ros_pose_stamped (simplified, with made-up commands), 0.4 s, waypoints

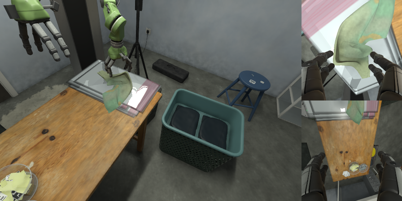R 598 -49 1012, 24 7 -97, 69 70 22, 126, tips 18 -74 147, 18 74 147, -18 74 147, -18 -74 147. L 419 196 778, 0 0 -100, 26 -97 0, 91, tips 18 53 147, 18 -54 147, -18 -54 147, -18 54 147. Camera 1119 123 1304, -63 26 -73, 28 96 10
right_pose: {position: {x: 0.5979, y: -0.0490, z: 1.0118}, orientation: {x: 0.382, y: 0.916, z: 0.077, w: 0.096}}
right_gripper: {position: 0.1261}
right_thumb: {thumb_x: 0.0184, thumb_y: -0.0738, thumb_z: 0.1467}
right_index: {index_x: 0.0184, index_y: 0.0736, index_z: 0.1467}
right_middle: {middle_x: -0.0184, middle_y: 0.0736, middle_z: 0.1467}
right_ring: {ring_x: -0.0184, ring_y: -0.0736, ring_z: 0.1467}
left_pose: {position: {x: 0.4191, y: 0.1965, z: 0.7781}, orientation: {x: 0.991, y: 0.131, z: 0.001, w: 0.001}}
left_gripper: {position: 0.0914}
left_thumb: {thumb_x: 0.0184, thumb_y: 0.0533, thumb_z: 0.1471}
left_index: {index_x: 0.0184, index_y: -0.0541, index_z: 0.1470}
left_middle: {middle_x: -0.0184, middle_y: -0.0541, middle_z: 0.1470}
left_ring: {ring_x: -0.0184, ring_y: 0.0541, ring_z: 0.1470}

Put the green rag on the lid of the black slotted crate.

right_pose: {position: {x: 0.5978, y: -0.0489, z: 1.0119}, orientation: {x: 0.382, y: 0.916, z: 0.077, w: 0.096}}
right_gripper: {position: 0.1185}
right_thumb: {thumb_x: 0.0184, thumb_y: -0.0648, thumb_z: 0.1467}
right_index: {index_x: 0.0184, index_y: 0.0651, index_z: 0.1467}
right_middle: {middle_x: -0.0184, middle_y: 0.0651, middle_z: 0.1467}
right_ring: {ring_x: -0.0184, ring_y: -0.0651, ring_z: 0.1467}
left_pose: {position: {x: 0.4187, y: 0.1961, z: 0.7647}, orientation: {x: 0.991, y: 0.131, z: 0.001, w: 0.001}}
left_gripper: {position: 0.0812}
left_thumb: {thumb_x: 0.0184, thumb_y: 0.0463, thumb_z: 0.1471}
left_index: {index_x: 0.0184, index_y: -0.0501, index_z: 0.1470}
left_middle: {middle_x: -0.0184, middle_y: -0.0501, middle_z: 0.1470}
left_ring: {ring_x: -0.0184, ring_y: 0.0501, ring_z: 0.1470}
